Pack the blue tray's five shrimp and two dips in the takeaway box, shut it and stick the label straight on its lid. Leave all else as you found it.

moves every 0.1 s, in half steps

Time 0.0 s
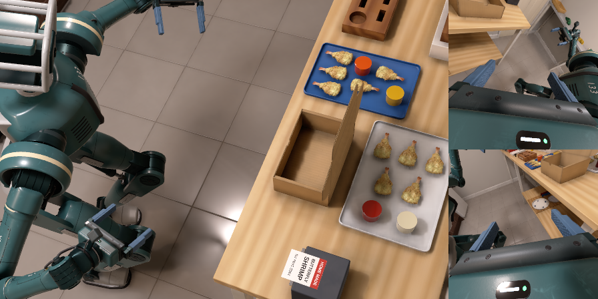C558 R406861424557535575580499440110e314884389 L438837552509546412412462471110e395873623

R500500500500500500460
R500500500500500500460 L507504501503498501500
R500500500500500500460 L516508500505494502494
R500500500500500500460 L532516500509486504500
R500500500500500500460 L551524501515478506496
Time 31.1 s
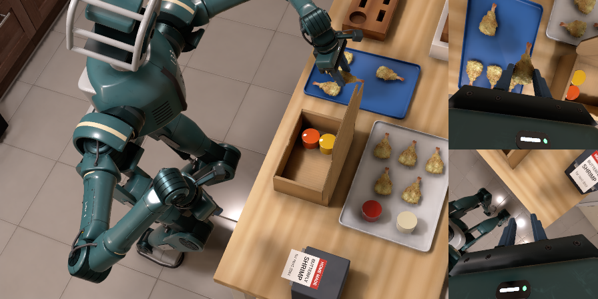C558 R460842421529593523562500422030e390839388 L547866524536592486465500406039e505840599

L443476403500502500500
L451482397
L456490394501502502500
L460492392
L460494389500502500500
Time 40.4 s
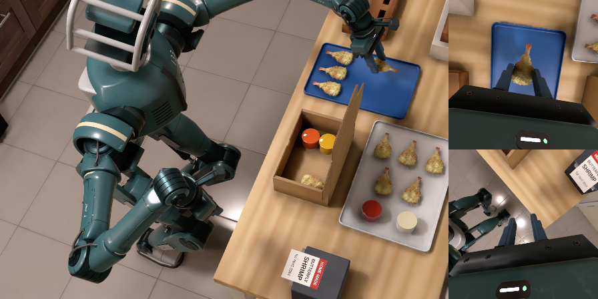C558 R460842421529593523562500422030e390839388 L572874540535592480451500413040e503844603

L409466461500496500500
L406468455501496502500
L410470443501496502500
L419474433501496502500
L425476420501496502500
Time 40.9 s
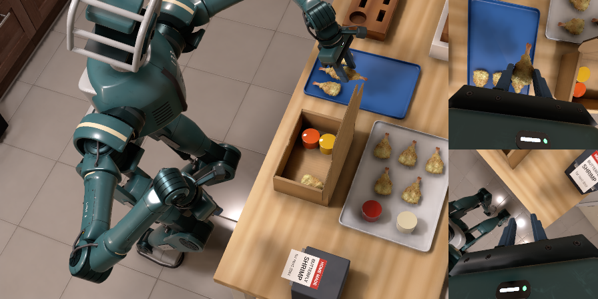C558 R460842421529593523562500422030e391840388 L550866527536592482454500411040e503840602

L433480414501496502500
L443484406499496503500
L451488401499496503500
L458492397501496502500
L462492395500496500500
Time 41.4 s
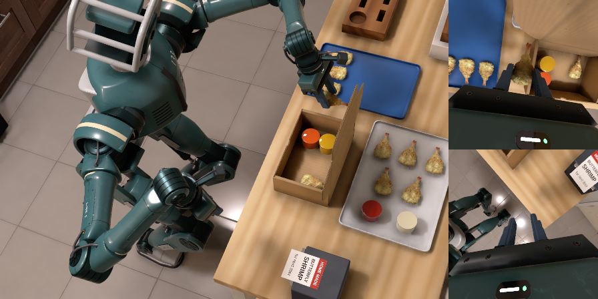C558 R460842421529593523562500422030e391840388 L535862502535592484458500409040e508835582

L463494394500496500500
L464496396501496502500
L466510400
L469528405498498501500
L480562431
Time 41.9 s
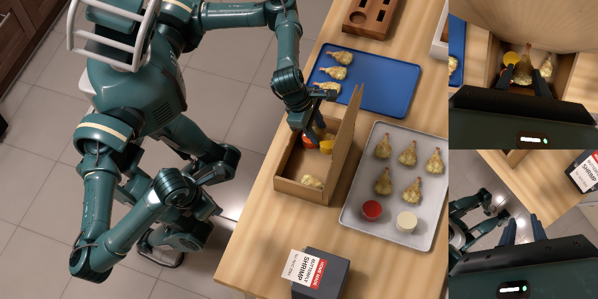C558 R460842421529593523562500422030e391840388 L527863476534593486461500408040e507833556

L490590462500498500500
L501602486
L502596495
L503572501
L501548502497500499506
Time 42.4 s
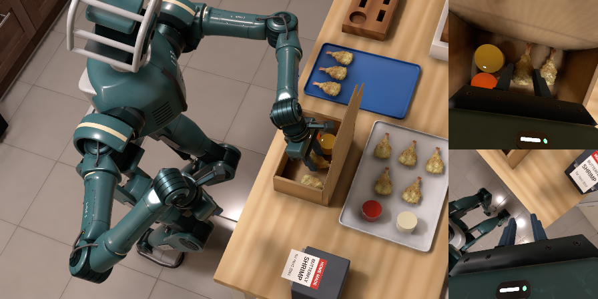C558 R460842421529593523562500422030e391840388 L526886470534593486462501408040e507844552

L500522500
L500506500500500500500
hold
hold
L500500500
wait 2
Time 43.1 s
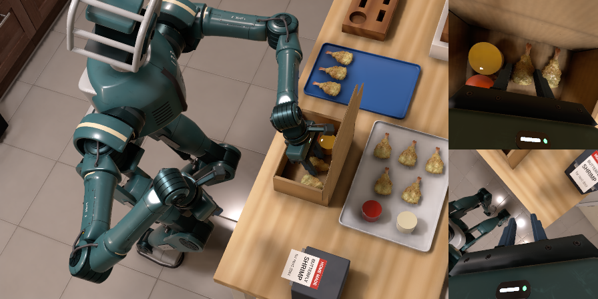C558 R460842421529593523562500422030e391840388 L526889471534593486462500408046e507846553

L498484501
L498464501
L500432500
L502410503
L507404524
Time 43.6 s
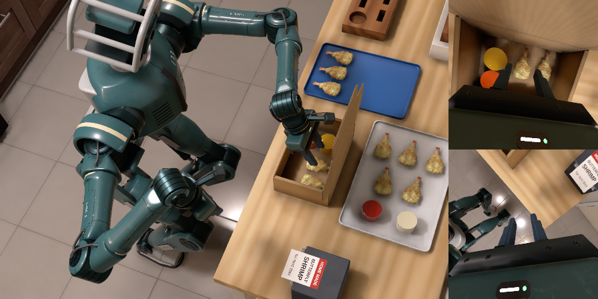C558 R460842421529593523562500422030e391840388 L526874471534593486462500408046e507839552

L510416550500502500500
L516448581
L520482601501502502500
L522502612501502502500
L522508612501504502500
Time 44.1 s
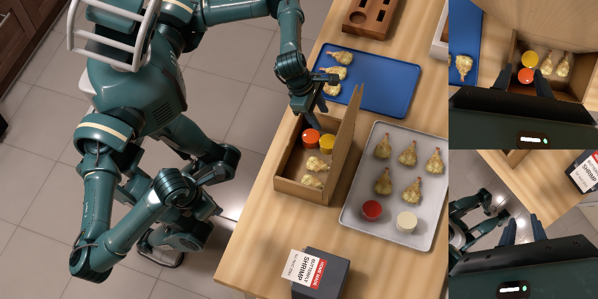C558 R460842421529593523562500422030e391840388 L530865494534593485460500409046e509836572

L521510610501504502500
L521512610501504502503
L521518607e477510602
L523522606501502502500
L523532602501504502500
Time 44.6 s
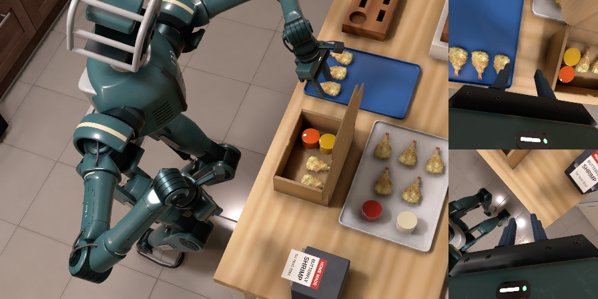C558 R460842421529593523562500422030e391840388 L536870523532593484457499410049e505840599

L522538591
L518538565501502502500
L513530539
L506518515
hold
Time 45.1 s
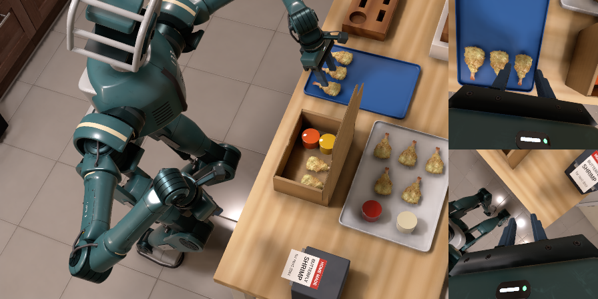C558 R460842421529593523562500422030e391840388 L539877535532593484455499410049e498844613

L500500500
hold
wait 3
L503512498
L509524495502496499503
L515542494502494499500
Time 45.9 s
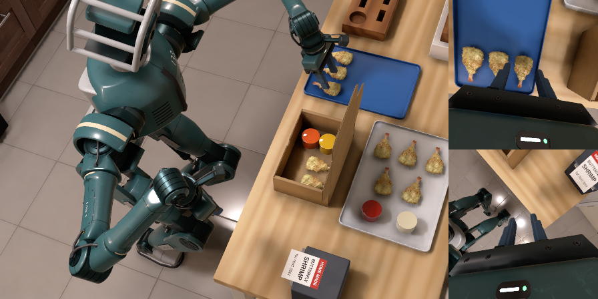C558 R460842421529593523562500422030e391840388 L540880535532593485457500410052e499845612

L518552492500494500500
L517548493
L513534495
L506516499
L502506499
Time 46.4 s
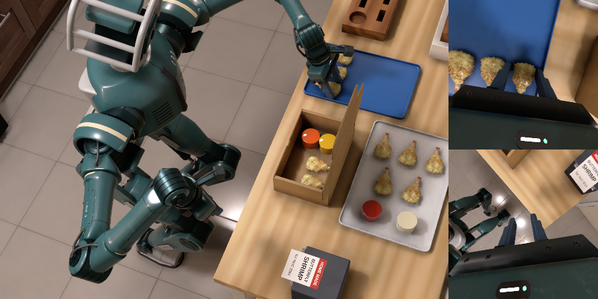C558 R460842421529593523562500422030e391840388 L543889533532594485459500409052e499849611

hold
L500500500500500500497
hold
L500500500500500500497
hold
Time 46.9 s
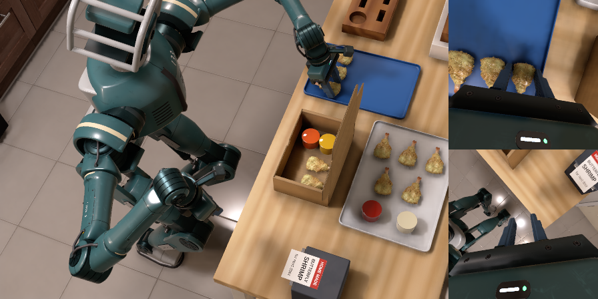C558 R460842421529593523562500422030e391840388 L543889533532594485459500409046e499849611

L500500500500500500497
hold
L500500500500500500497
hold
L500498500500500500497
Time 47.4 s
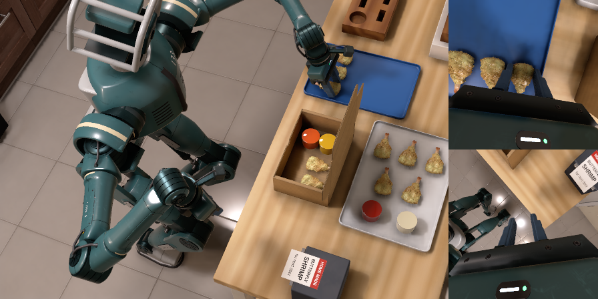C558 R460842421529593523562500422030e391840388 L543889533532594485459500409041e499849610

L500488500
L500474500
L503454494
L508442489
L508446486
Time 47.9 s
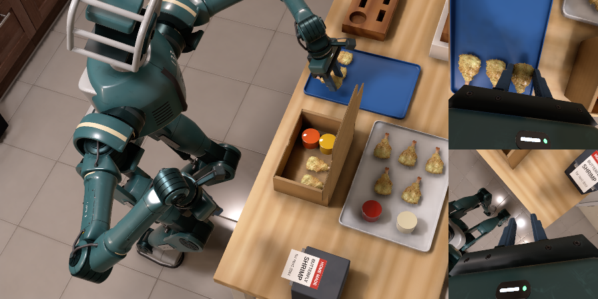C558 R460842421529593523562500422030e391840388 L544879532532594485459500409040e501846609

L506466490
L503484494
hold
hold
hold
L497484495
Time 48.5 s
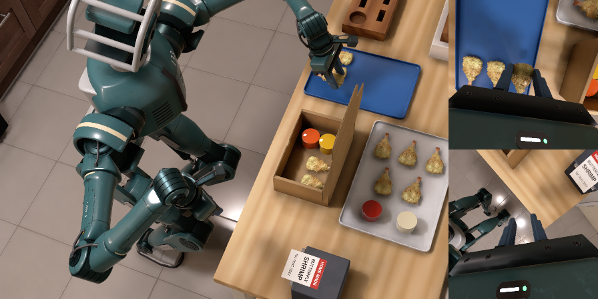C558 R460842421529593523562500422030e391840388 L545876531532594485459500409040e502844606

L495468487
L489446467501498497500
L481436446e518460451
L472438426499498498500e522458433
L466452411
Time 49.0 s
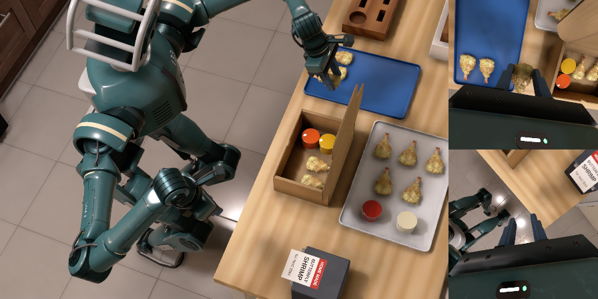C558 R460842421529593523562500422030e390840388 L540862518533593485460500408040e505837597

L465468401499498498500
L465480398
L463488397
L463492397499500498500
L462496395
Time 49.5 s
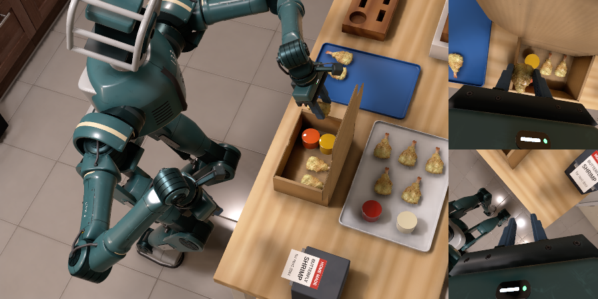C558 R460842421529593523562500422030e390839388 L531858491534593486461500408040e509832572

L464498396499498498500
L463496394499498498500
L463498394
L467512401499500498500
L474532409
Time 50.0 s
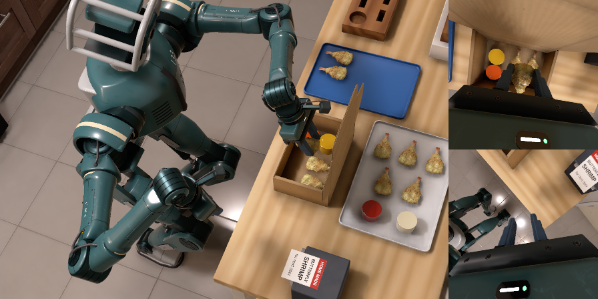C558 R460842421529593523562500422030e390839388 L522859465535593486462501408040e504828546

L490562437497500499500
L504588463497500499500
L513602483
L512594489
L505570493
